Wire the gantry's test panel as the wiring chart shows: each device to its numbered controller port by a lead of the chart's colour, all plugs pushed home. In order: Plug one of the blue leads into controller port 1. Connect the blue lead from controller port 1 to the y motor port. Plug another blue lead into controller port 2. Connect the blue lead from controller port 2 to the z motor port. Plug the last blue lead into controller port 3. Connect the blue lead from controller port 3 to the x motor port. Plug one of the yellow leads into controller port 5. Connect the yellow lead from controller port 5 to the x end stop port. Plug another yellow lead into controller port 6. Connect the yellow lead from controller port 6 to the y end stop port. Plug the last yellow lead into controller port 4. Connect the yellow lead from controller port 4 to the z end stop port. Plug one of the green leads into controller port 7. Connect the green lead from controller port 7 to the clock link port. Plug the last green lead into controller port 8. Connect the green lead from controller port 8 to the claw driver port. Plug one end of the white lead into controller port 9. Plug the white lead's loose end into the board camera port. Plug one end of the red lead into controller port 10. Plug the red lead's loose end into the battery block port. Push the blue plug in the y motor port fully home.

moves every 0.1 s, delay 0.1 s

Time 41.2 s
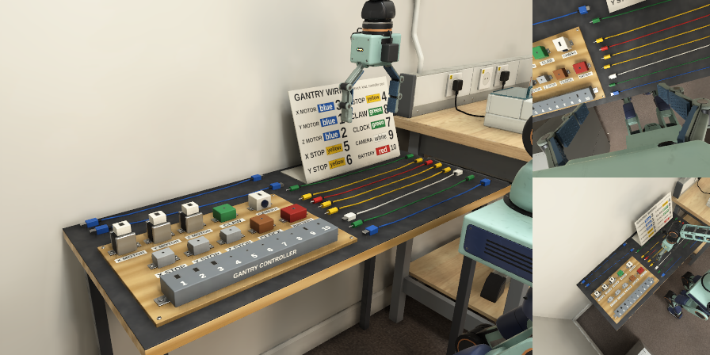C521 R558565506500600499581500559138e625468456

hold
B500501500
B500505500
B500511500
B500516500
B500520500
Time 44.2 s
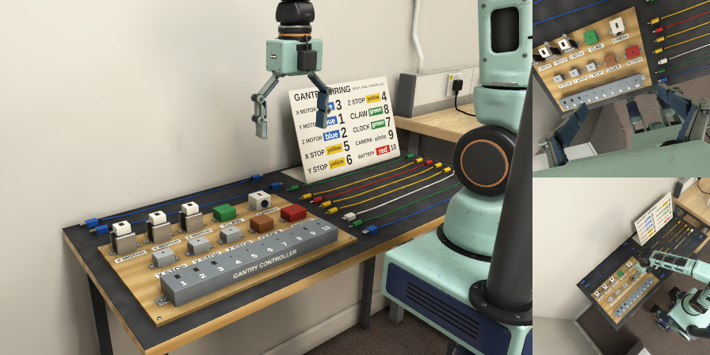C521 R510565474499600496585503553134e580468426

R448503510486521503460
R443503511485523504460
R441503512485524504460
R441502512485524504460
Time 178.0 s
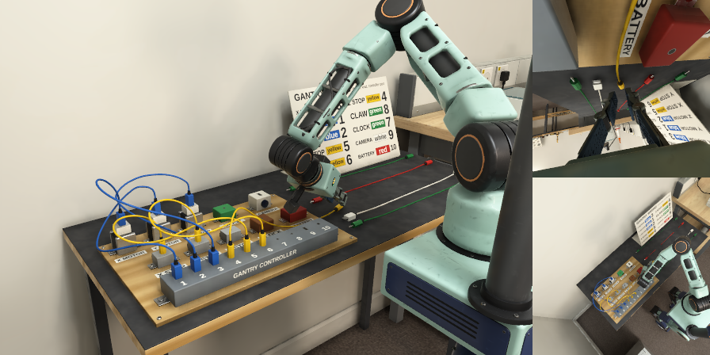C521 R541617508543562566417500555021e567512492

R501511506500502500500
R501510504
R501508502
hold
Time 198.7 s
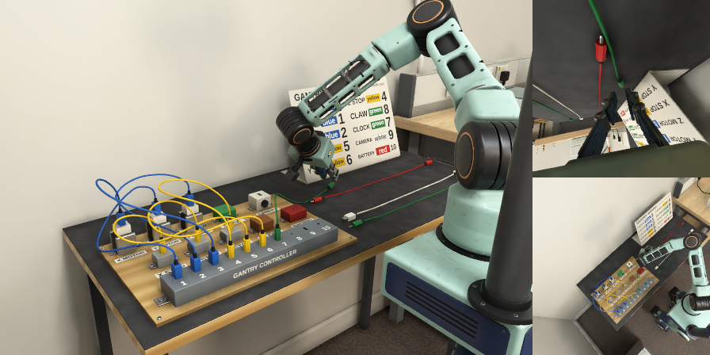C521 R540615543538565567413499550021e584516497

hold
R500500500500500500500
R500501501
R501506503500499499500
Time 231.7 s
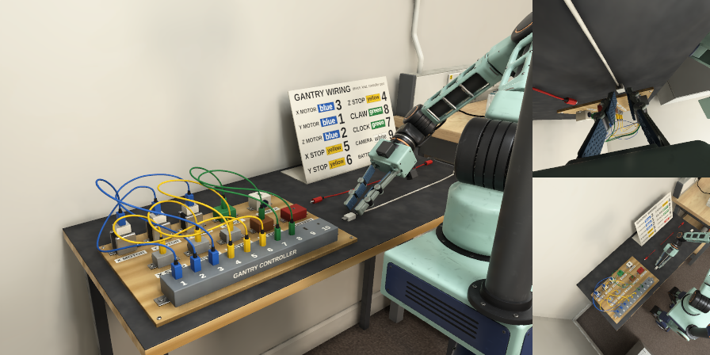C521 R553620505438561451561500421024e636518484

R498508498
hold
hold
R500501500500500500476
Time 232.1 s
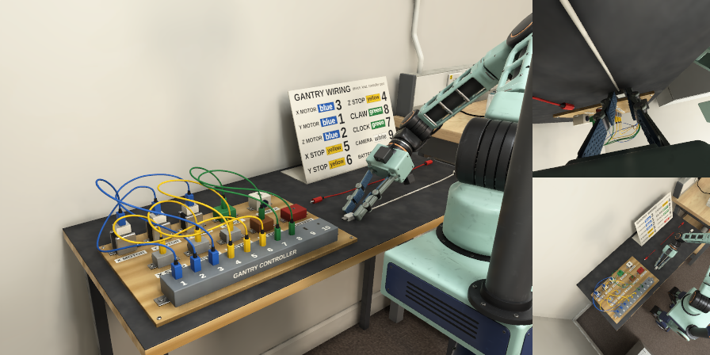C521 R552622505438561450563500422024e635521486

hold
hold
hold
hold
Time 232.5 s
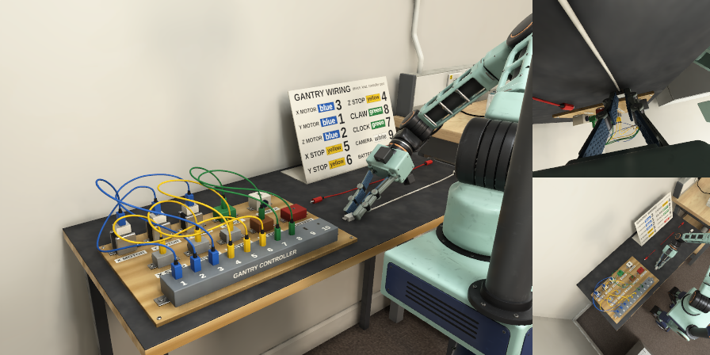C521 R553622504438561450563500422016e635521486

hold
R497486499503498501500
R494471498505494503500e501484490
R492464494509488507500
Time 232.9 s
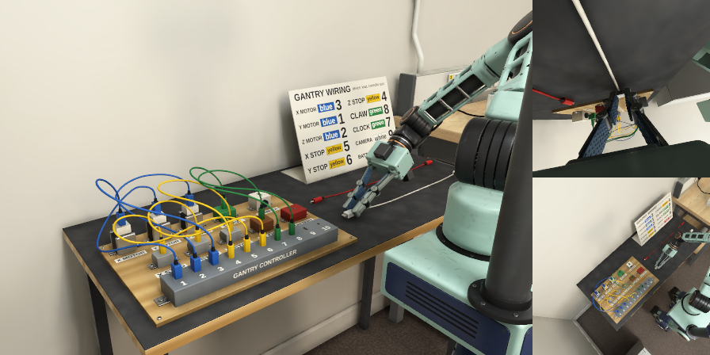C521 R552618504439561450564503424016e635519485

R491464493513483511500
R489472492516479513500
R487482491518476514500
R486491492519475515500
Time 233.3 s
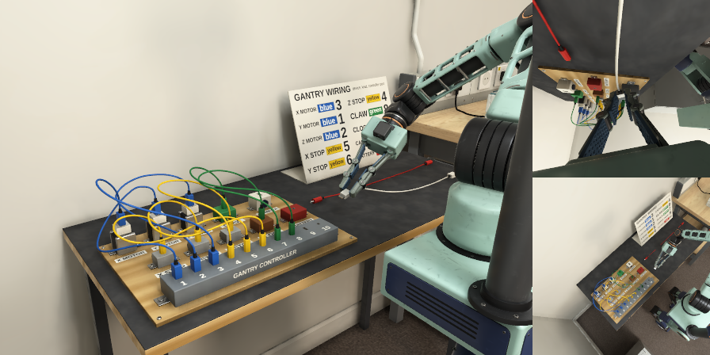C521 R547605501443563447580529448016e635512481

R485496492519475515500e504512505
R484498492519475515500e505513505
R485498492519476515500
R485497491520476515500
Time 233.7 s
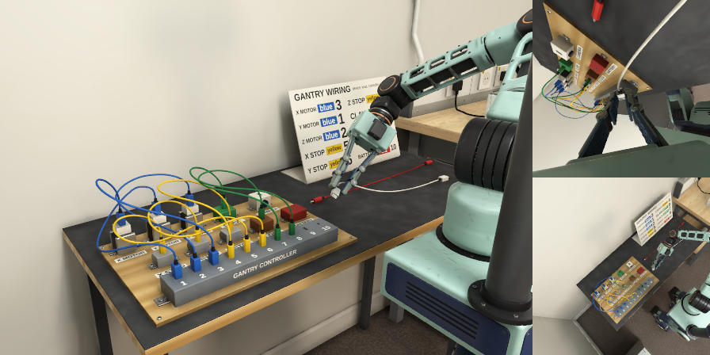C521 R541603497448566445581558492016e636516482

R484496490520476515500
R485497489519476514500
R486497488520476514500e503509503
R487496487520476515500
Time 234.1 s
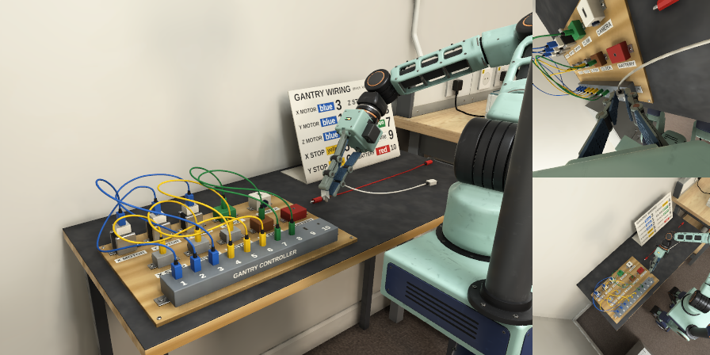C521 R534601492453570447560570540016e636519484

R489496487519476515500
R489497486519475515500
R489497484520475515500
R490496484519476515500
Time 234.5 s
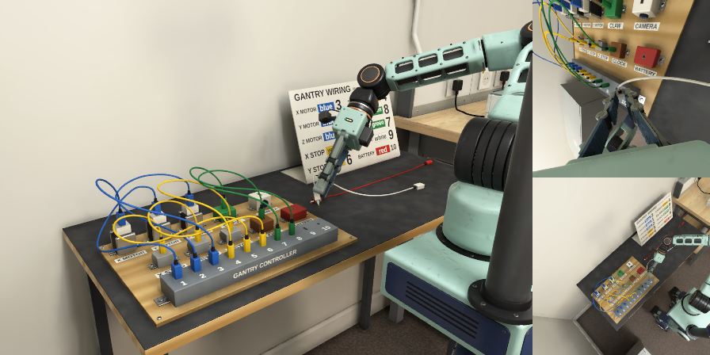C521 R529600486455575451521562576016e638523485

R491497484519476515500e507512500
R491498484520475515500e507514501
R492498484519476514500e507514501
R493499484519476514500e506514501
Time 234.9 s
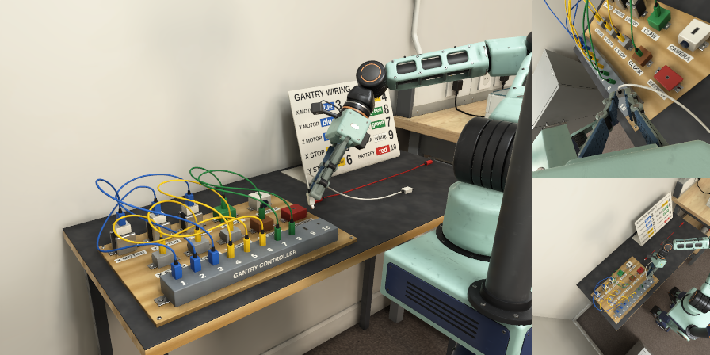C521 R525598479454578457477536590016e641527485

R493501485518477514500e507516501
R495506487515481512500e506516501
R496510490511486509500e505514501
R498513494507491505500e502511502
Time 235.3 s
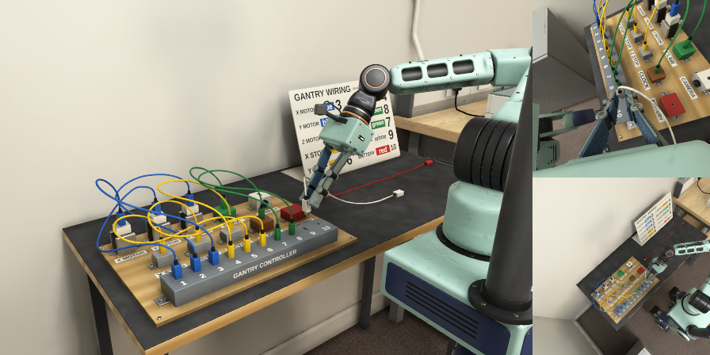C521 R523600472451578462445506583016e644534485

R499513498503496502500e499508503
R500508499e501504501
Re500501500
R500500500501500500500
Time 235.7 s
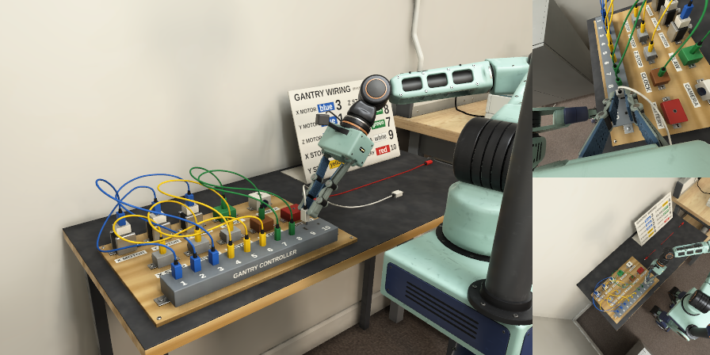C521 R523604471450578462440500580016e644538486

R500500500
hold
R500501500
R500504501
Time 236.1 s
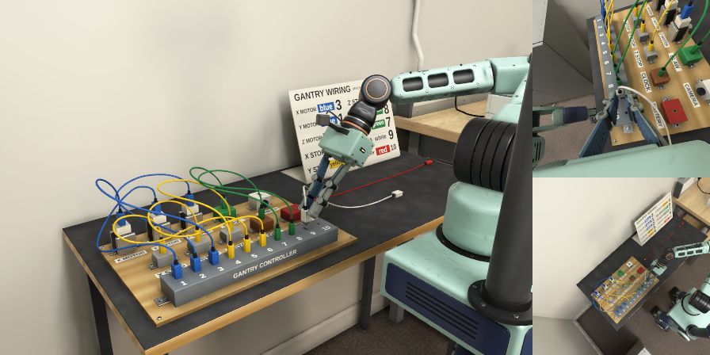C521 R523604471450578463440499580016e644537486

R500506501501500500500
R500506500
R500506500
R500506500
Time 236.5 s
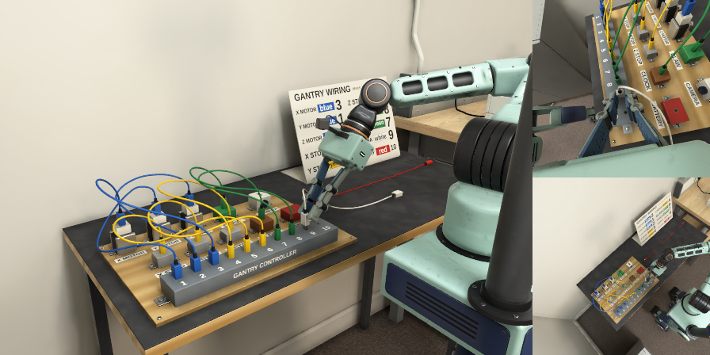C521 R523607472450579464440499580016e644538486

R500507500
R500506500
R500505500500500499500
hold
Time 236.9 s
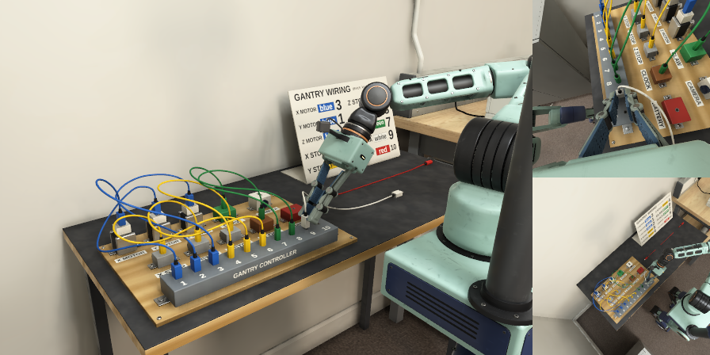C521 R523608472450578463440499580016e644539486

hold
R500506500
R500509500
R500511500
R500510500
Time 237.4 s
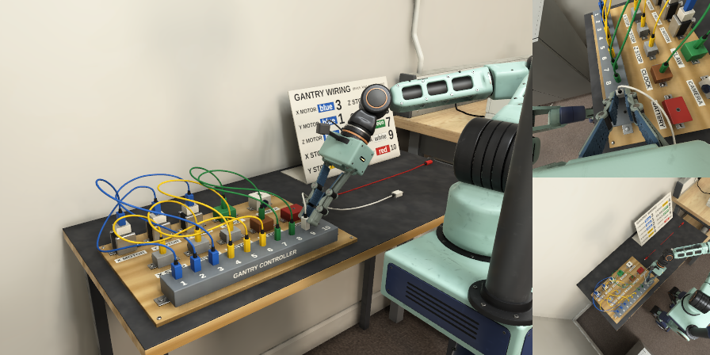C521 R523609472450578463440499580016e644539486

R500510500
hold
hold
R500505500
R500501500501500498510
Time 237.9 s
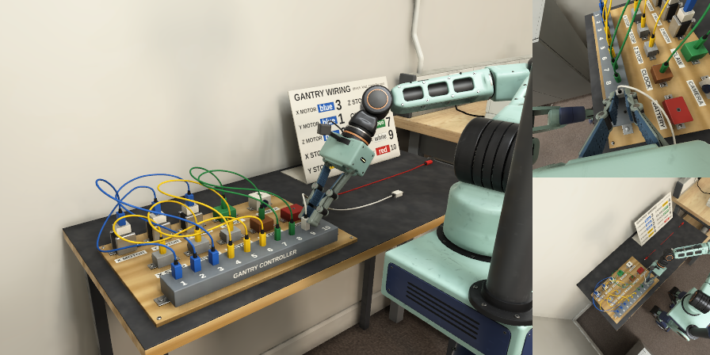C521 R523609472449578463440499580016e645540486

R500500500501500498508
hold
hold
R501498501
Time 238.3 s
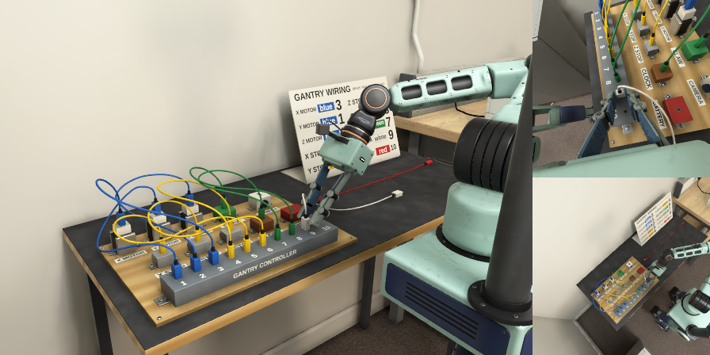C521 R523609471451579463440499580024e644538486

R507491505
R513484510e513501490
R521481517502500498500e513496487
R527480525504500495500e512487485
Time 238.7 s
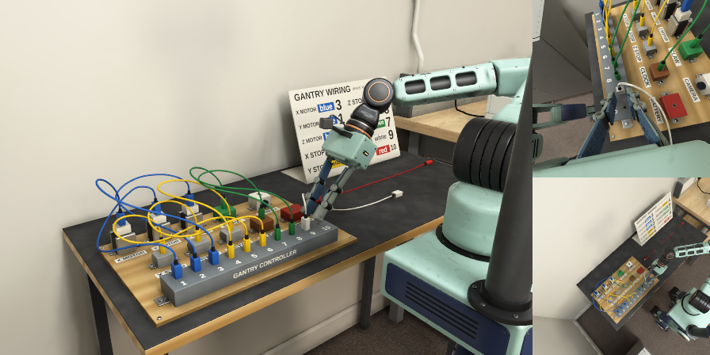C521 R526606474451579464440499580024e647538484

R532483532506500491500e505478487
R536487537508500487500e499472489
R537491540510500485500e495470491
R538492541511500485500e492471492
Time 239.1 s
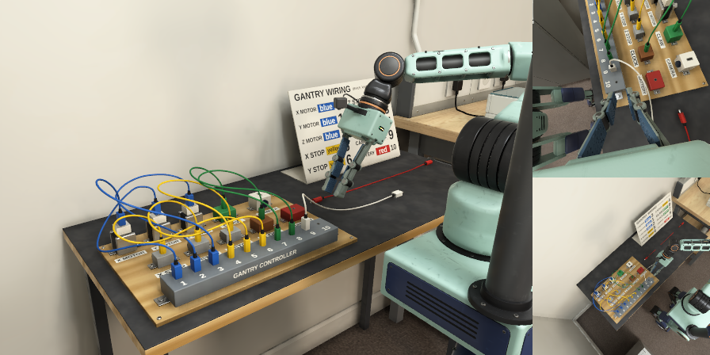C521 R539598488461588472440499580024e650529478

R540495542511500484500e491472493
R539498542511500484500e489475495
R539501542511500484500e488478497
R539503542511500484500e487481499
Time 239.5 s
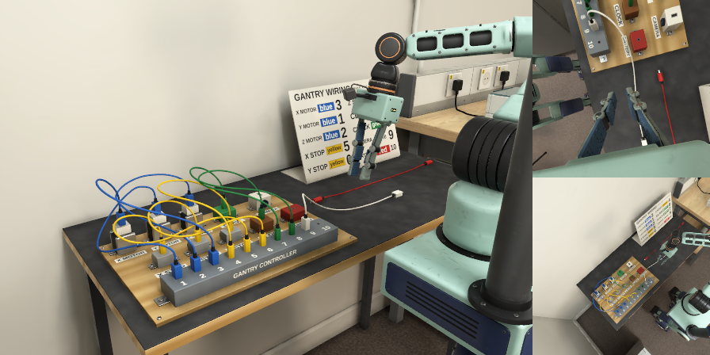C521 R556596506481597487440499580024e647518475

R538504541511500484500e487484500
R537505539511500484500e488487501
R531505533509500487500e490490502
R524504526508500490500e492493502
